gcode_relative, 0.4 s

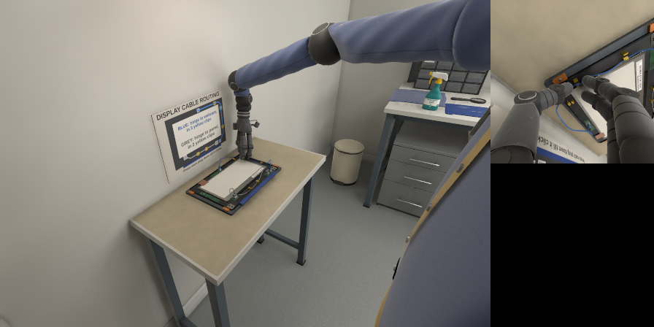R 953 -419 854, -12 24 -96, -90 38 21, 15, tips 0 -10 174, 15 27 178, -15 28 178. Base. Camera 164 329 1468, 61 -59 -52, -72 -70 -5

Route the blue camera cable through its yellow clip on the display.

G91 G1 X-3.6 Y-0.7 Z9.3 A0.6 B-2.2 C-1.4 S18.1
